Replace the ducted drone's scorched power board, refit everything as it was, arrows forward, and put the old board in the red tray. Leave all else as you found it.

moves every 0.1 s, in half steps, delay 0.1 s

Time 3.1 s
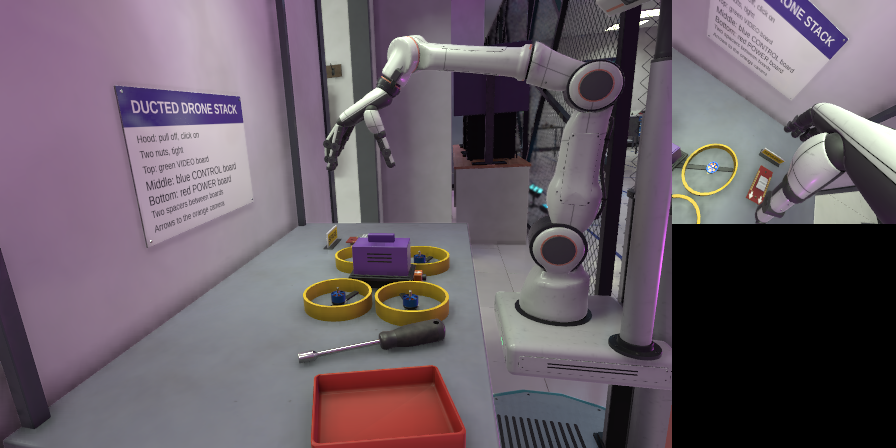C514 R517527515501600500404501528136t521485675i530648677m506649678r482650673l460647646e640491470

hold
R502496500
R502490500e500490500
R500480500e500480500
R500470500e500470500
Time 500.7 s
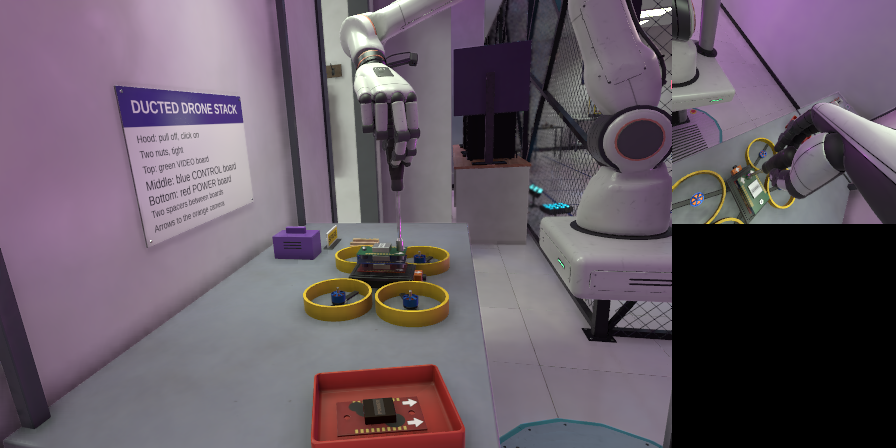C514 R532519452500600500517500401031t521537676i534587678m509591678r486557594l470556585e616431449

R506496501500578500500t501513498i499498499m500493498r500500496l500500496
R504496501500594502500t502519496i499495498m500491497l501500496
R504494501499596504500i498492498r500500496l501501496
R504494501499592504500t502517496i499491497m499491497r500500496l501501496
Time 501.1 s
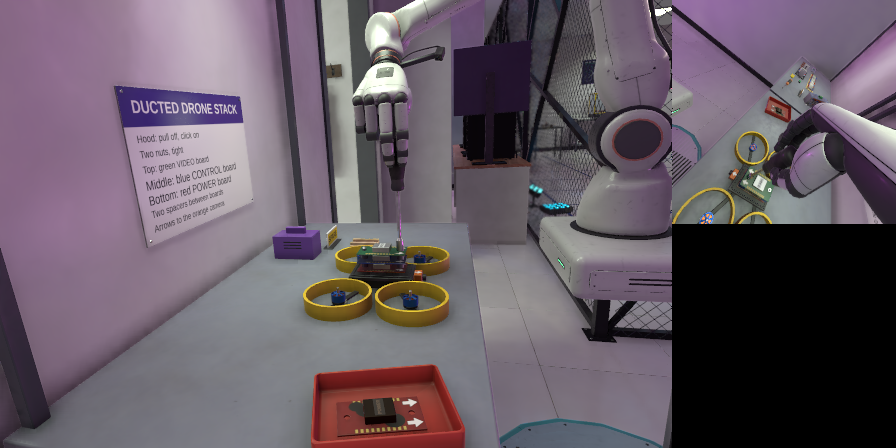C514 R533519452501600500459501409026t522541676i534588678m509589678r486557590l470556581e634428442

R504494501501582504500t501516496r500500496
R502494498502572502500r500501496l500501497
R502494498502566502500m500491497r500501496l500501497
R502496500502560502500
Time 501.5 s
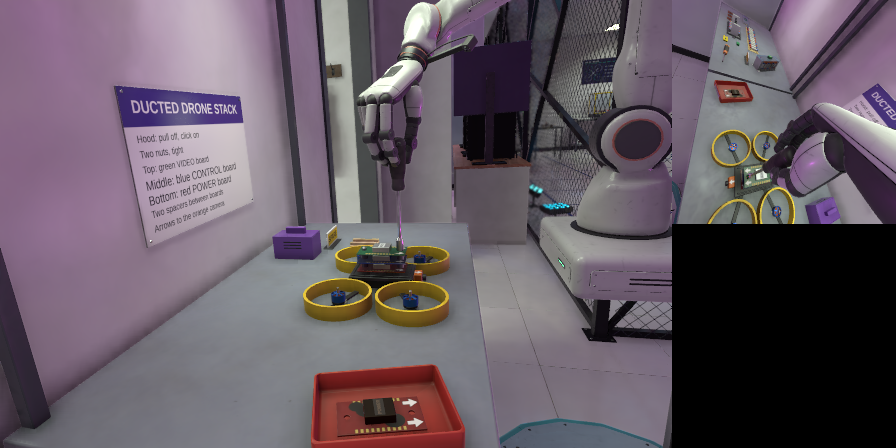C514 R533519452502600499415501448025t522541676i534587678m508588678r486557585l470557577e651428435

R502496498502552502500i498492498r500501496l500501497
R502496498502546502500
R502496498502544502500
R500496500502542502500r499502499l500501498
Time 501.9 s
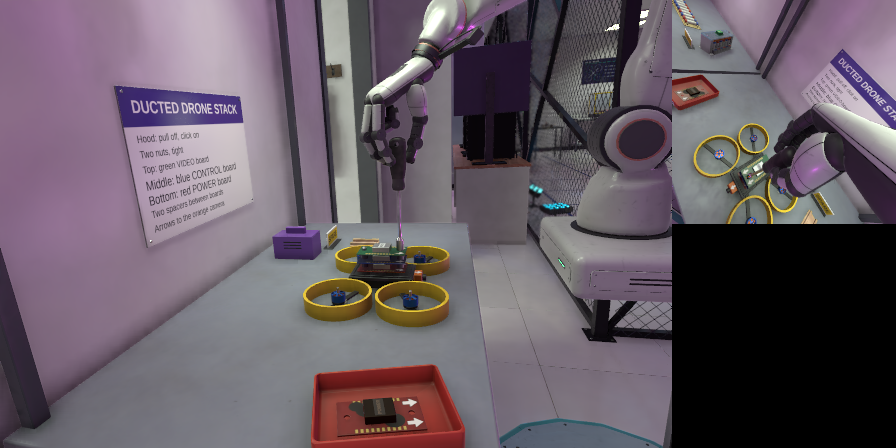C514 R533519452501600500401501485026t522541676i534587678m509588678r486558581l469559574e661430433

R500498500502542500500
R500498500500542500500
R502498498500542500500r500502499
R502498498502540500500
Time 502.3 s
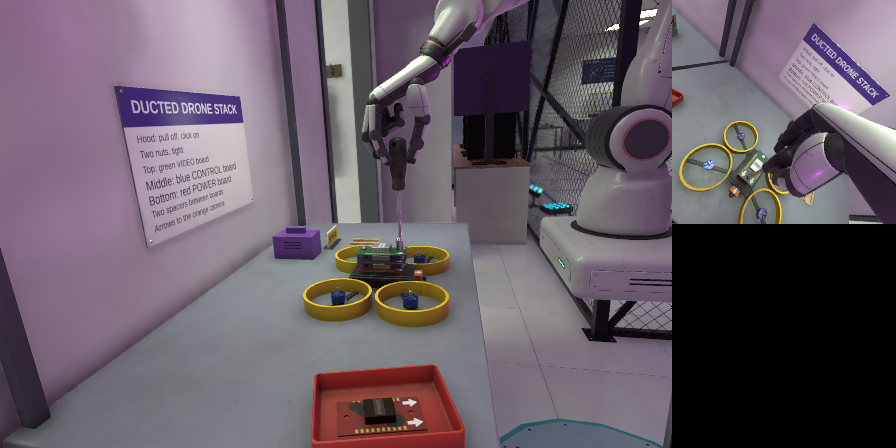C514 R533519452500600499401500516026t522541676i534587678m509588678r486560580l469559572e665431435

R500498500502540500500
R500498500502542498500
R500498500500548498500
R500500500500554498500
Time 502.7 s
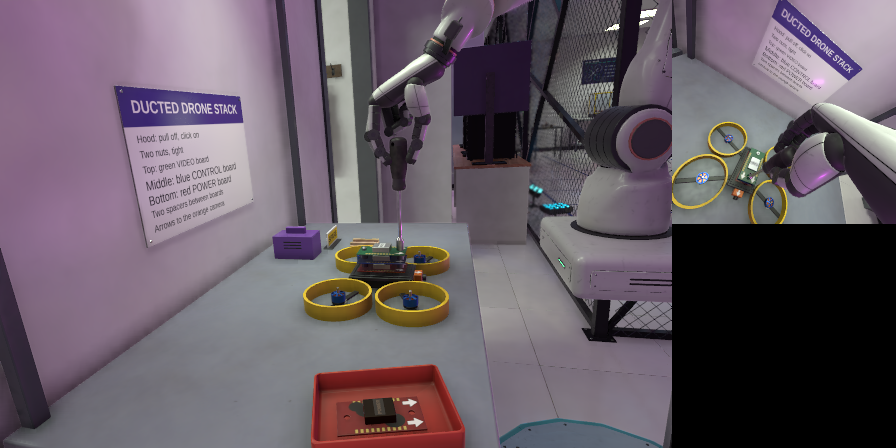C514 R533518452500600499411500546026t522541676i534587678m509588678r486561580l469559572e664431439

R500500500502558498500
R500500500502564498500
R500500500500580498500
R500500500498596498500
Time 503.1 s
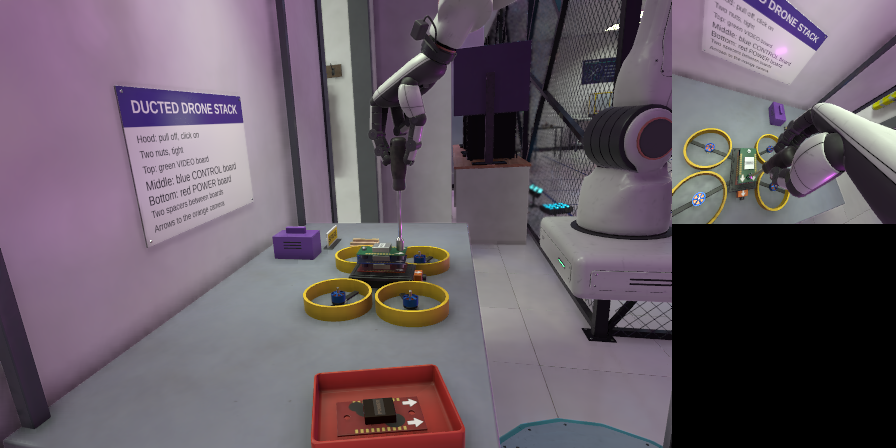C514 R533518452499600500443499582026t522541676i534587678m509588678r486561580l469559572e653429441

R498502500499604496500
R498502500499606494500
R500502498499608494500
R502504500499608496500
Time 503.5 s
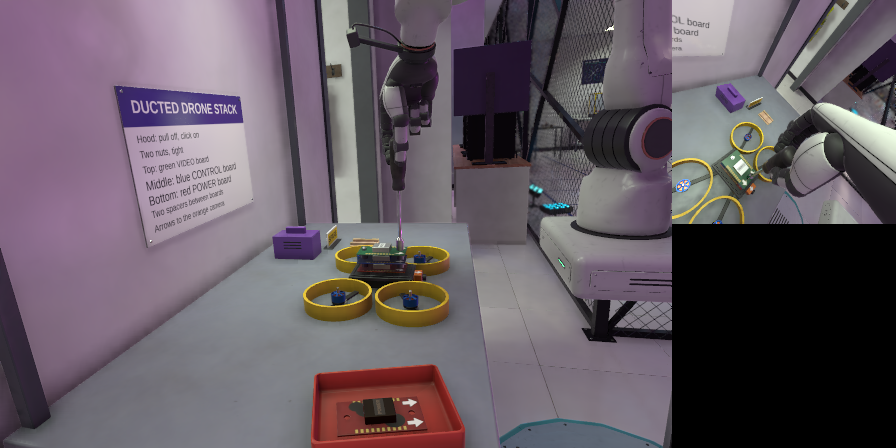C514 R532518453498600500508500600026t522541676i534587678m509588678r486561580l469559572e634428438

R502504500499608496500
R500502500497608495500
R500502502496608497500
R502502502496610499500
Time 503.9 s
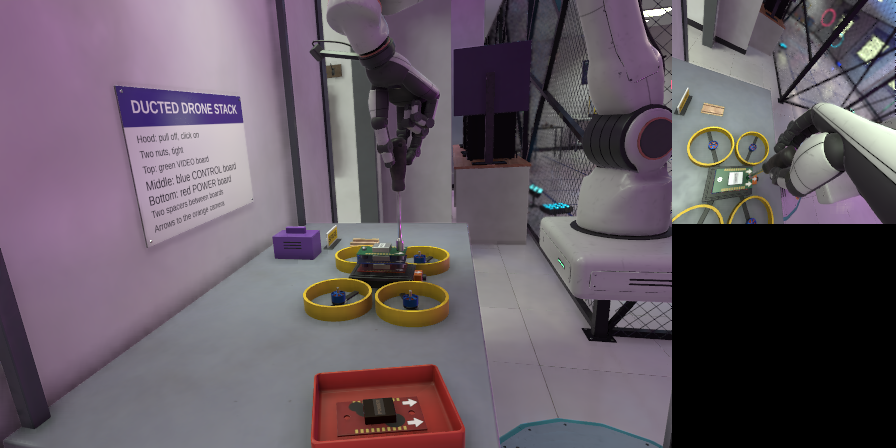C514 R532518452499600501584500554026t522541676i534587678m509588678r486561580l469559572e606434437

R504502503494608499500
R504502503494608499500
R502502502496602499500
R502500500496596499500
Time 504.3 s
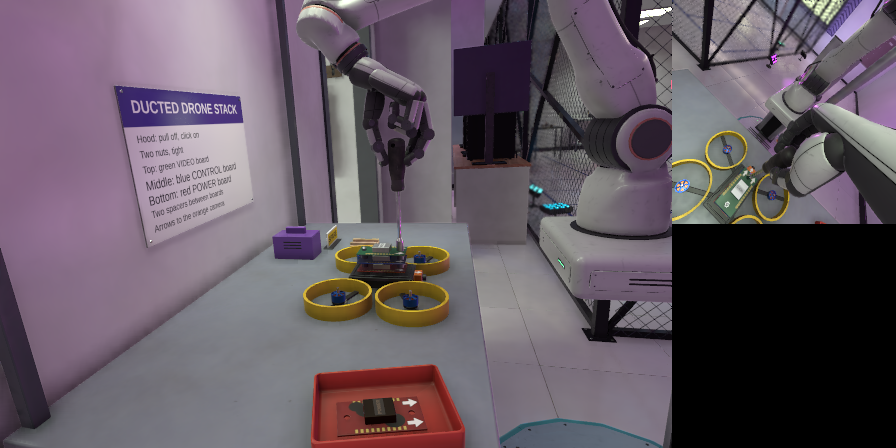C514 R532518453500600502597501476026t522541676i534587678m509588678r486561580l469559572e600437444

R504500501496582501500
R504500501496564501500t500514496i499494498m500493497
R502500500496532501500t500506499i500497499m500497499
R502500500497502504500t500499500i500501500m500501500
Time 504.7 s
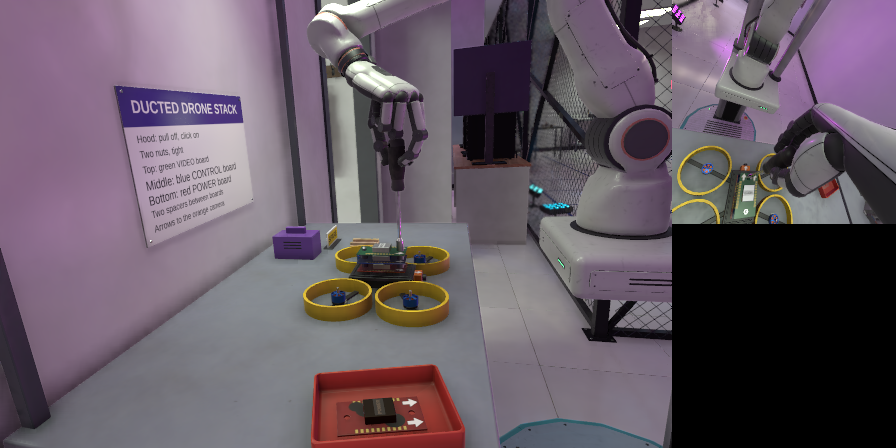C514 R533518453501600501571500429026t521540676i534587678m509588678r486561580l469559572e603436448

R502500500497484504500
R502500498498474502500t500498500i500502500m500502500
R502502498500460500500t500498500i500502500m500502500
R502502498500446500500t500496500i500505500m500505500r500500501l500500501
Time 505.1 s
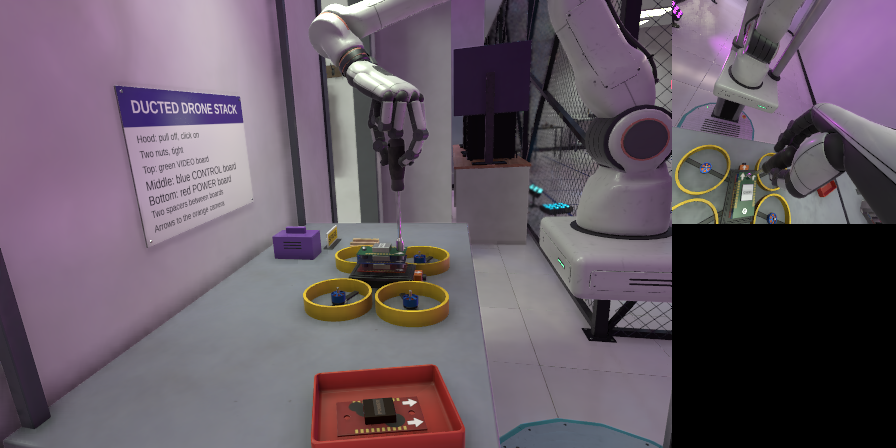C514 R533518453500600500580500439030t521538677i534589678m509590678r486561580l469559572e602437447

R500500498500426500500t500492500i500511500m500511500r500500504l500499502
R500498498502406500500t500495500m500509500r500499506l501497507
R503500496502398500500t500498500r500497510l502496507
R505498497502396500500l501498507
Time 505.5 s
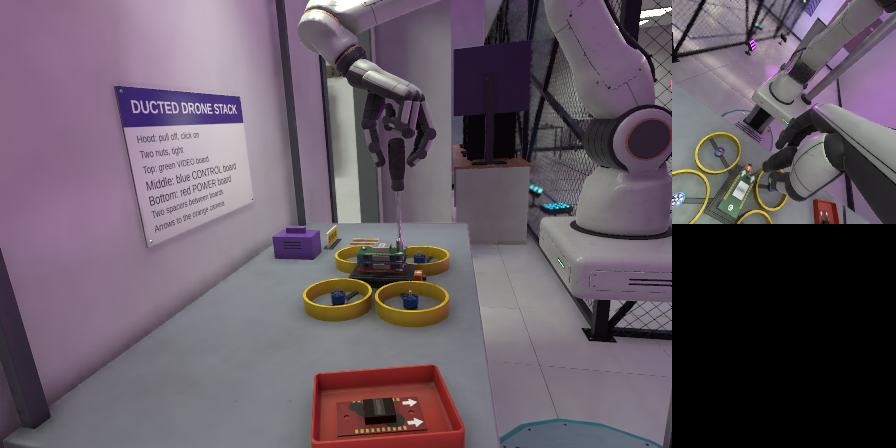C514 R532519453499600499600501495047t521532677i534599678m509600678r486560585l469557576e601436441

R504498499504396499500r499500504l500500504
R502498498504396499500r500500503l500501504
R502498498502396500500l501500503
R504496501502396502500r500499502l501500502
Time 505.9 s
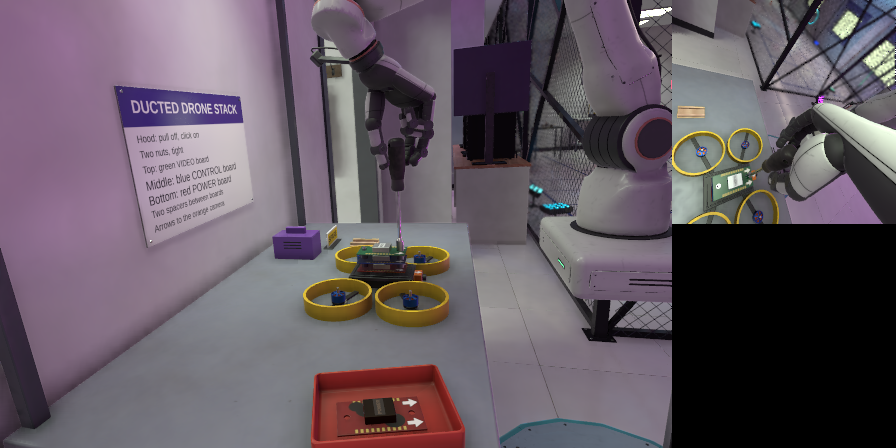C514 R532519452500600500573500568047t521532677i534600678m509600678r486559592l469556583e614432436

R504494501502396502500r500499502l501499501
R504496501502396502500
R504496501502396502500
R504496501502398502500
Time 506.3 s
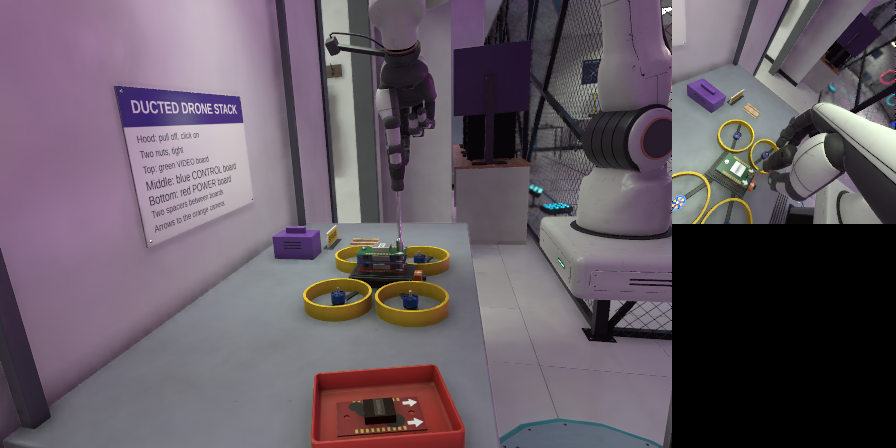C514 R532519453500600500505500600047t521532677i534600678m509600678r486557594l470555584e636428439

R504496499500394502500
R504496501499398504500
R502494502499412504500
R502494500499434504500
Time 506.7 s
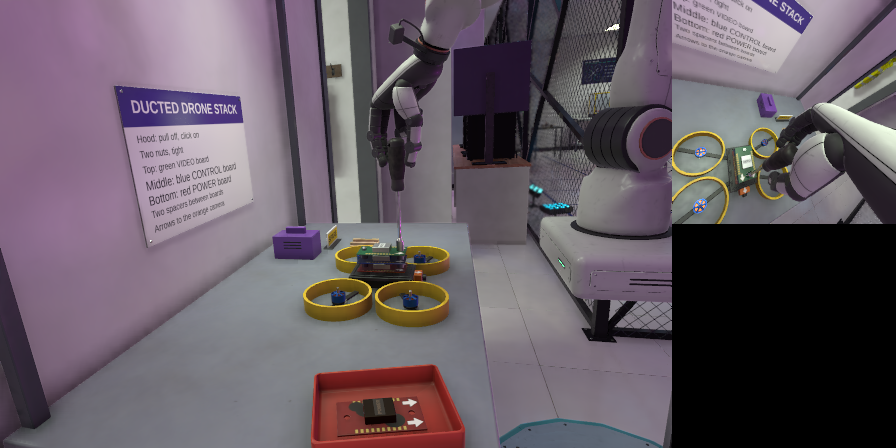C514 R533519452502600500434501575047t521532677i534600678m509600678r486557594l470555584e658430441

R502496500499444504500
R502498502499448504500
R501498504499452504500
R502498502499456504500
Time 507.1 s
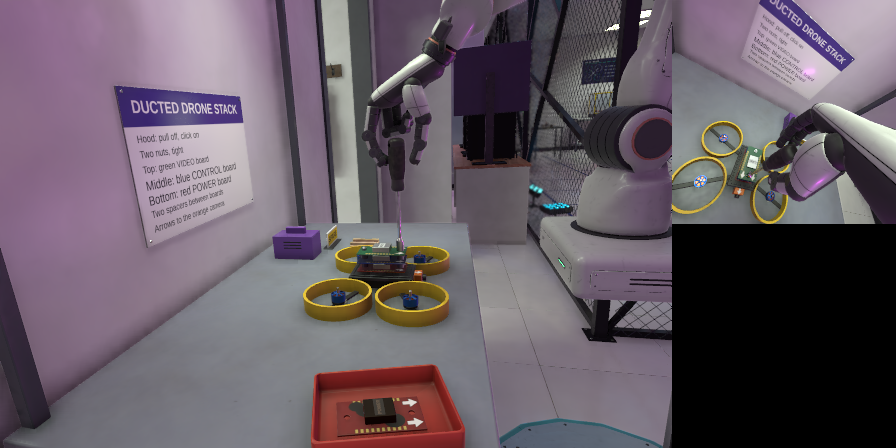C514 R533519452501600501408501540047t521532677i534600678m509600678r486557594l470555584e665431437

R500496502499460504500
R500496502498458502500
R500498502498458502500
R499498504498458502500
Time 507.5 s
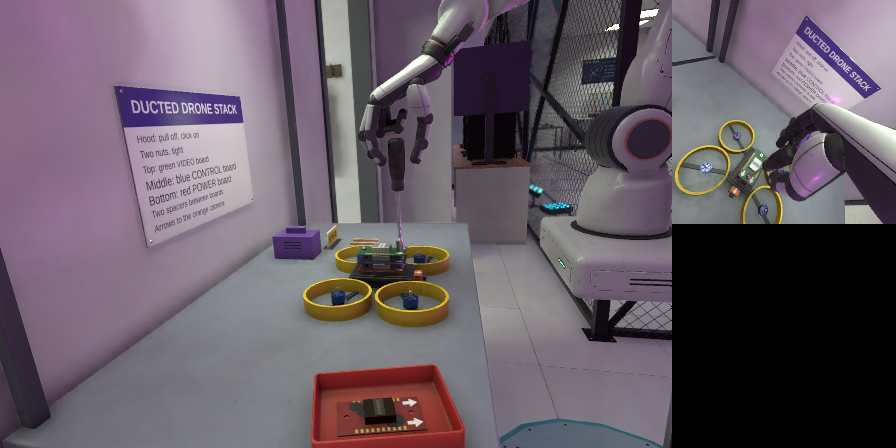C514 R533519452501600501400501509047t521532677i534600678m509600678r486557594l470555584e664431434

R501498504498460502500
R500498502498458502500
R500498502500458502500
R500498502500456500500
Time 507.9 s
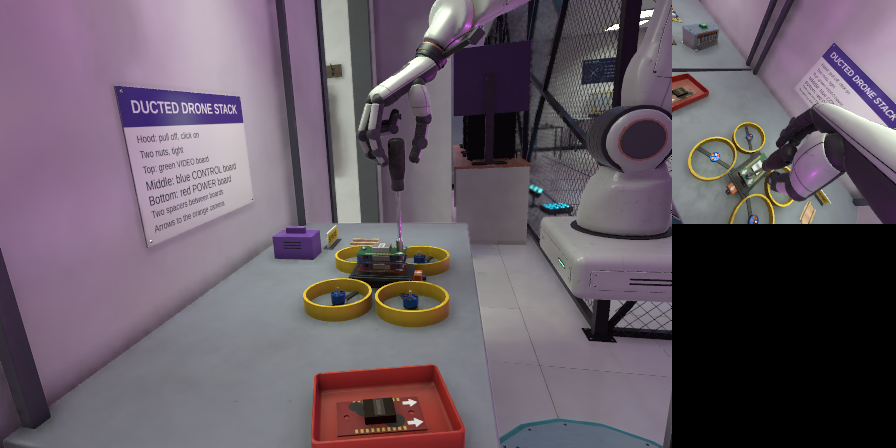C514 R533518452500600501403500477047t521532677i534600678m509600678r486557594l470555584e658430433

R500500502498448500500
R500500502498442500500
R500500502498438500500
R500500502500430500500
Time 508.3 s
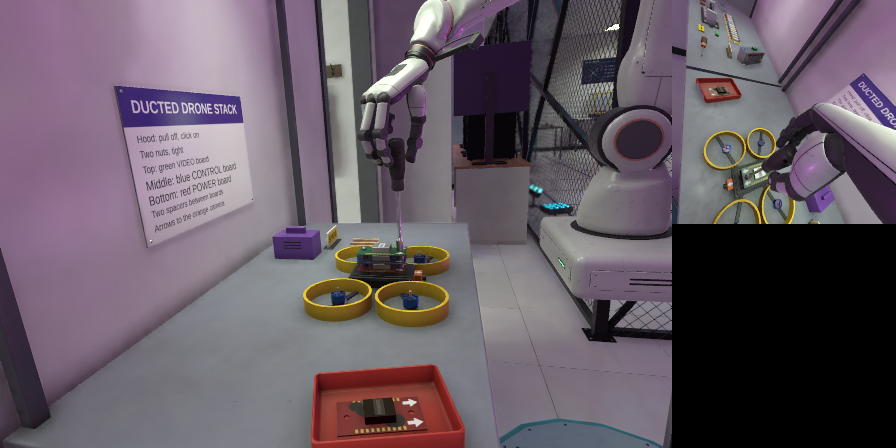C514 R533518452499600501419500441047t521532677i534600678m509600678r486557594l470555584e646428437

R500502502500420498500
R500502502498410498500t500505500i500495500m500495500
R500502502499404496500
R500502500501410496500t500501500i500499500m500499500
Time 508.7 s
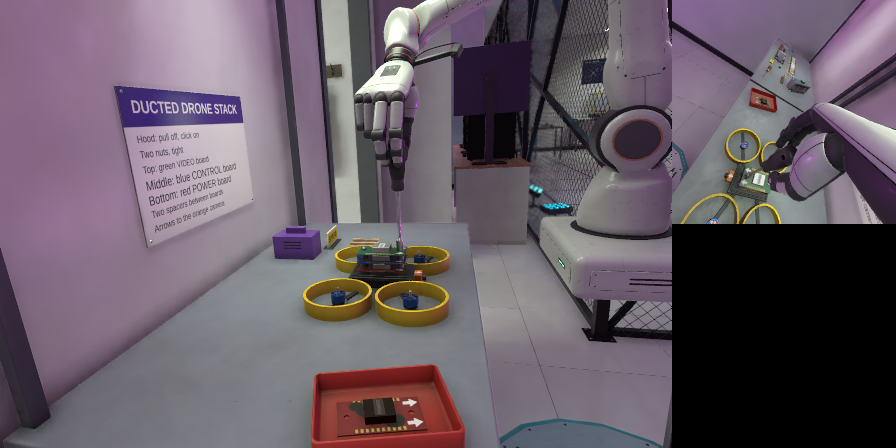C514 R533518452498600501470500404042t521535677i534598678m509598678r486557594l470555584e627429445

R500502500501428496500t500504499i499498499m500498499r500500499
R502500500499450496500t500501500i500498500m500498500r499500500
R502500500499472496500t500504500i500496500m500495500
R502500500501490496500m500496500
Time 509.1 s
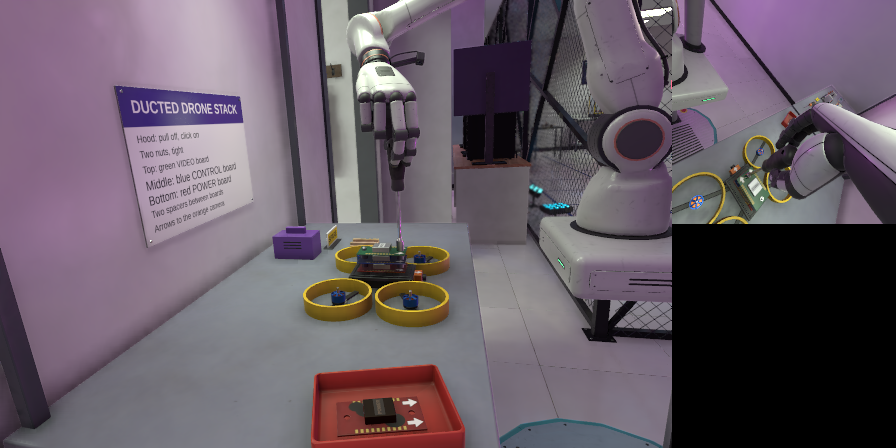C514 R533518453498600500519500402036t522538676i534595678m509595678r486557594l470555584e615432449

R504500501500498498500t500504500i500496500m500495500
Rt500504500i500496500m500495500r501500500
Rt499500500i500496500m500495500
Rt500502500i499500500m500499500
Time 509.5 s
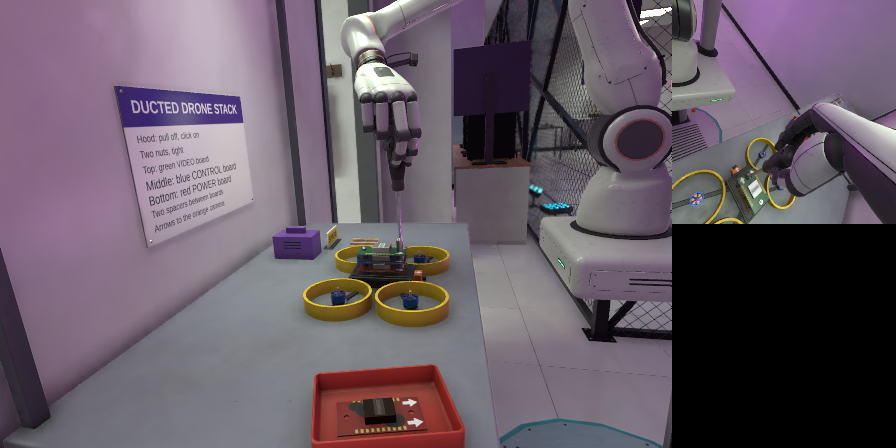C514 R533518453499600500521500402029t522540677i534591678m509590678r486557594l470555584e615432449

Rt501509498i499498499m500497498r500500497l500501498
Rt501517495i499495498m500495497r500500496l501500496
R502500500t501518495i499493498m500493497r500500496l501501496
R502500500i499492498m500491497r500500496l501501496
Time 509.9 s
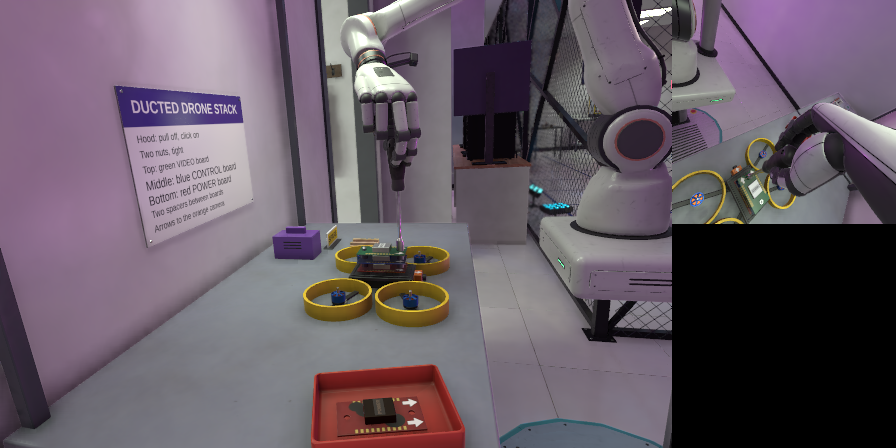C514 R533519453500600500521500402027t522542676i533591678m509590678r486557591l470556582e615432449

Rr499500496l501501496
Rr499500496
Ri499492498r500501496l500501497
R502500500500502500500r500501496l500501497
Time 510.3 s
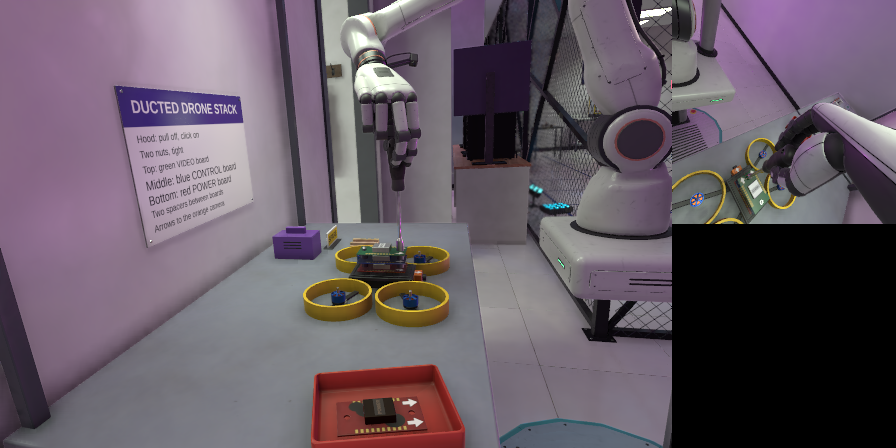C514 R533519453500600500521500402026t522542676i534590678m509590678r486557586l470557577e614432449

R502498500500520500500
R502498502500544500500r499501497l500501497
R504496501500570500500
R504496501500592500500r500502498l500501498
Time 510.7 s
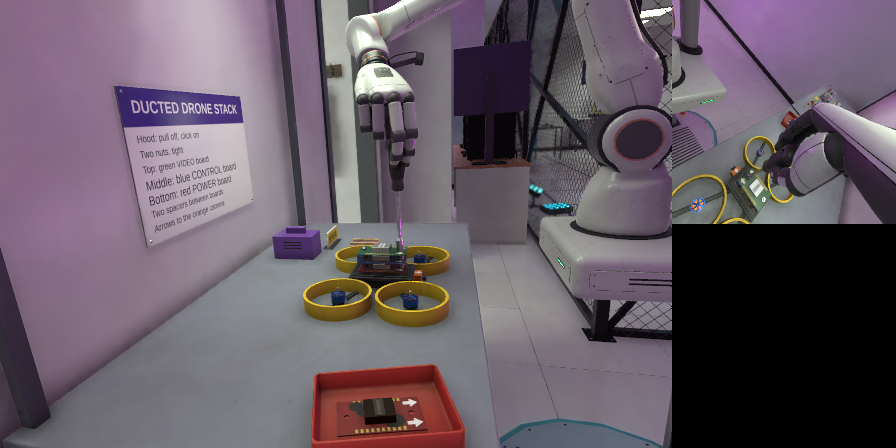C514 R533519453501600500498500400026t522542676i534590678m509590678r486558582l469558574e622430447

R504496501500596502500
R504496501501594504500r500502498l500501499
R504496499501584504500
R504494499501574504500
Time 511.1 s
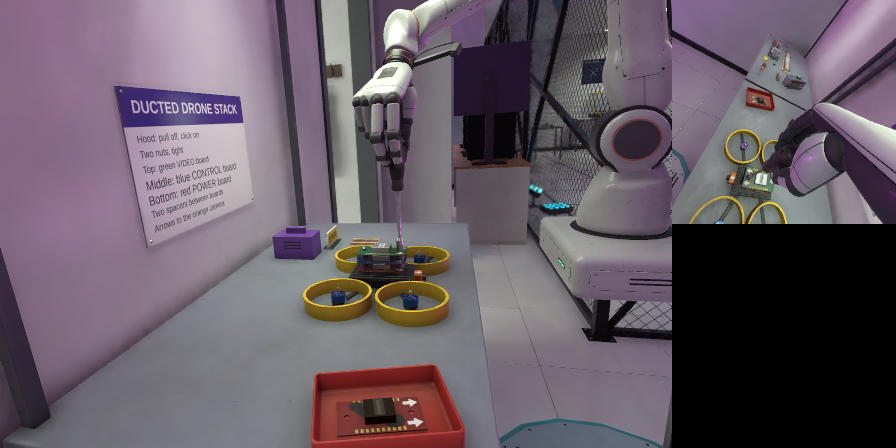C514 R533519453501600500434501425026t522542676i534590678m509590678r486560580l469559572e642428438

R502494500502566502500
R502496500502564502500
R502496498502556502500
R502496498502548502500
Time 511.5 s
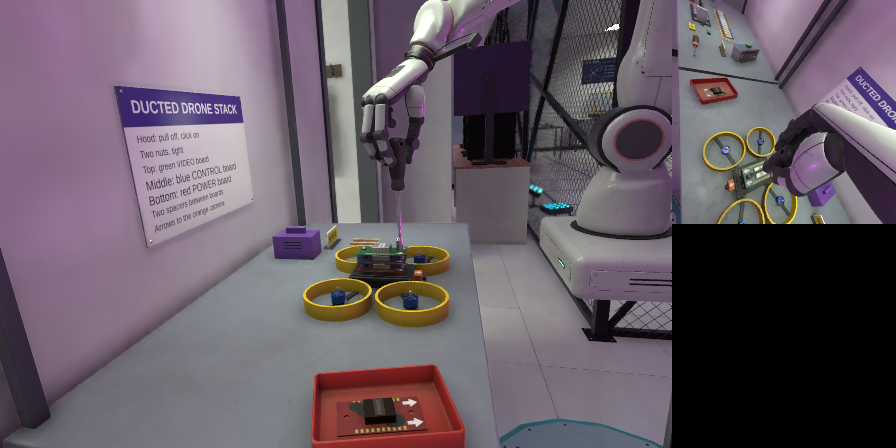C514 R533519453501600499406500465026t522542676i534590678m509590678r486560579l469560572e656429433

R502496498502544500500
R502496498502542500500
R500498500500542500500
R500498500500542500500
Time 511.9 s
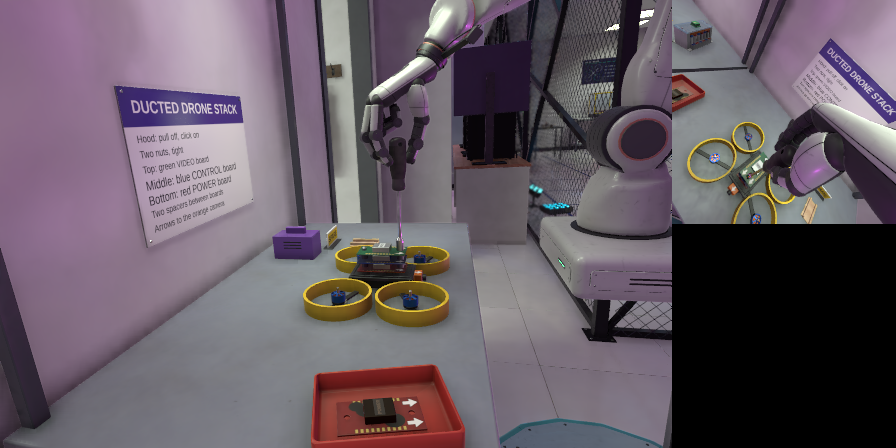C514 R533519452500600500400500498026t522542676i534590678m509590678r486560579l469560572e663431434

R500498498502540500500
R502498498502540500500
R500498498500542500500
R500498500500542498500
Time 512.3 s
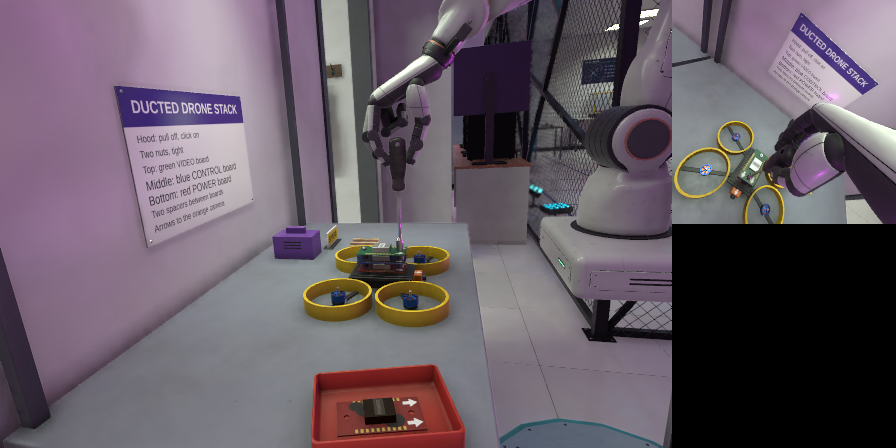C514 R533519452500600499404500529026t522542676i534590678m509590678r486560579l469560572e666432437

R500498500502546498500
R500498500502552498500
R500498500500556498500
R500500500500560498500
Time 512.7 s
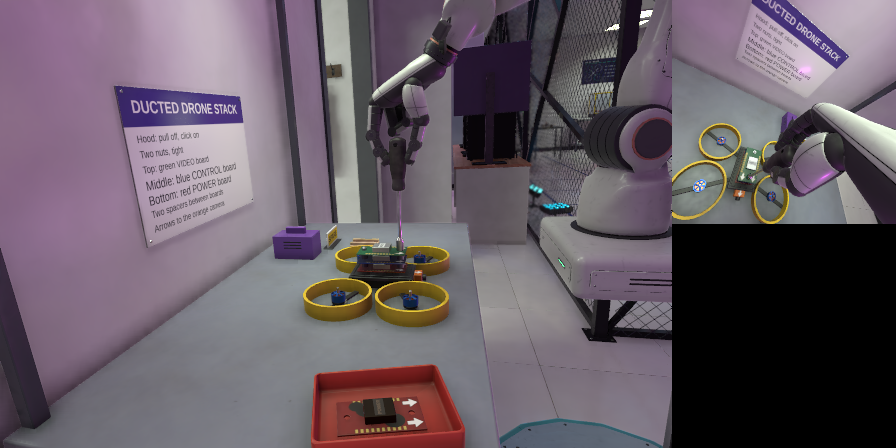C514 R533519452499600500421500562026t522542676i534590678m509590678r486560579l469560572e661430440

R500500500500574498500
R500500498501594496500
R498502498499602496500
R498502498499608496500
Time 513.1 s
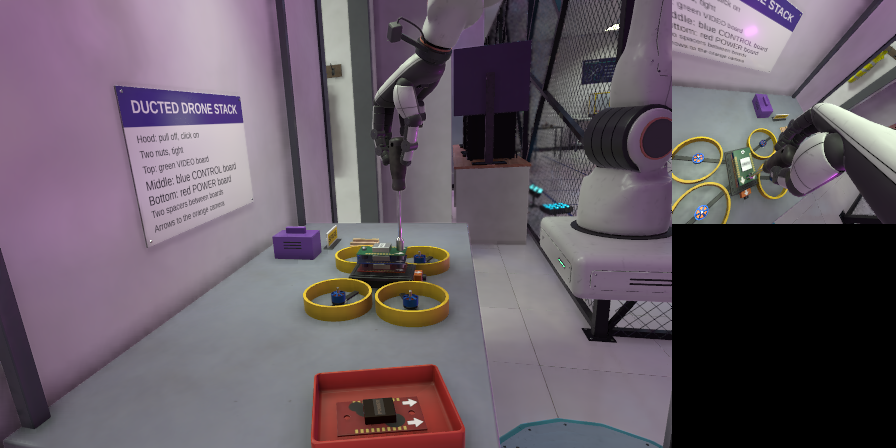C514 R533518453498600500471500596026t522542676i534590678m509590678r486560579l469560572e643428440

R500502500499608496500
R500504500499608496500
R502504500497608495500
R502502500497608495500
